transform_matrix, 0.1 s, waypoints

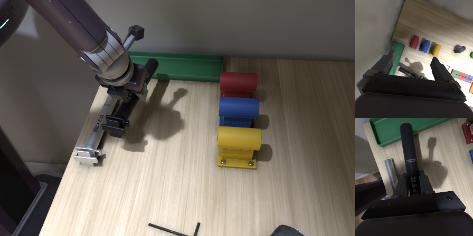R 394 115 888, 0 46 -89, 100 -2 -2, 31. L 509 205 1168, 44 15 -88, 32 -95 0, 94. Camera 651 -389 1407, -20 64 -74, 97 26 -4
right matrix: 0.026 1.000 -0.005 0.394 0.889 -0.021 0.457 0.115 0.457 -0.016 -0.890 0.888; gripper: 0.031
left matrix: 0.838 0.323 0.441 0.509 0.284 -0.947 0.154 0.205 0.467 -0.004 -0.884 1.168; gripper: 0.094

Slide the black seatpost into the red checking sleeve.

right matrix: 0.241 0.967 0.086 0.386 0.868 -0.254 0.427 0.119 0.435 -0.029 -0.900 0.906; gripper: 0.021
left matrix: 0.838 0.320 0.442 0.510 0.280 -0.947 0.155 0.205 0.468 -0.006 -0.884 1.168
